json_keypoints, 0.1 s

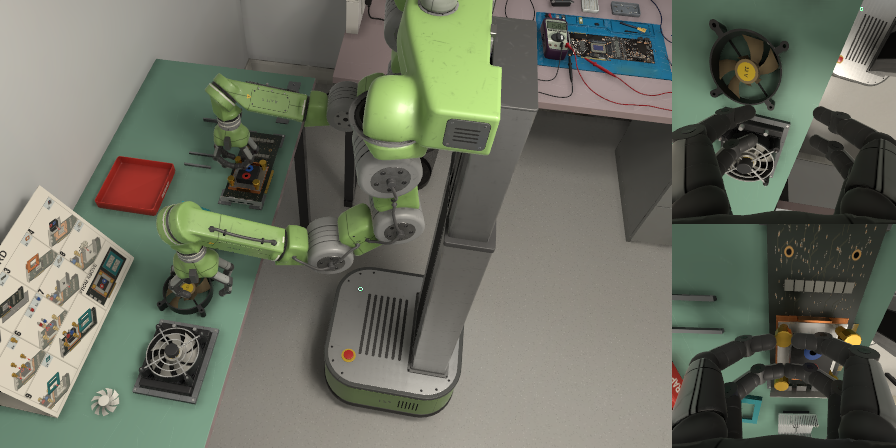R 517 -133 41, -1 7 -100, -100 -6 0, 14, tips 18 -15 131, 18 15 131, -18 6 130, -18 -6 130. L 457 298 115, 0 0 -100, -97 -24 0, 61, tips 18 38 141, 18 -38 140, -18 -39 140, -18 39 140. Base. Camera 43 892 1295, 11 -57 -82, -98 -18 0
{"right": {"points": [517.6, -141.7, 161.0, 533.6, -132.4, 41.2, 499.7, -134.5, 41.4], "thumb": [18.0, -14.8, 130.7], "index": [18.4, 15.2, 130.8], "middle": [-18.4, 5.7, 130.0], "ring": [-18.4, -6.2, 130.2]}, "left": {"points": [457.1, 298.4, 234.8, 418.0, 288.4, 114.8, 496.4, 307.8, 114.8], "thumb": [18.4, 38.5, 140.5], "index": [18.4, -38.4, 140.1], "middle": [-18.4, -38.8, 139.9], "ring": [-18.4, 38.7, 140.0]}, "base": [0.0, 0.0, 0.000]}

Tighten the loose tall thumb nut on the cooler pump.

{"right": {"points": [521.0, -142.0, 159.4, 532.7, -136.4, 39.7, 513.4, -131.4, 39.7], "thumb": [18.1, -11.1, 129.2], "index": [18.4, 8.0, 128.2], "middle": [-18.4, 1.1, 127.5], "ring": [-18.4, -1.7, 128.1]}, "left": {"points": [457.9, 298.3, 234.5, 418.4, 288.3, 114.5, 497.3, 307.8, 114.4], "thumb": [18.4, 38.6, 140.5], "index": [18.4, -38.4, 140.2], "middle": [-18.4, -38.7, 139.7], "ring": [-18.4, 39.0, 140.1]}, "base": [-0.1, 0.0, 0.000]}
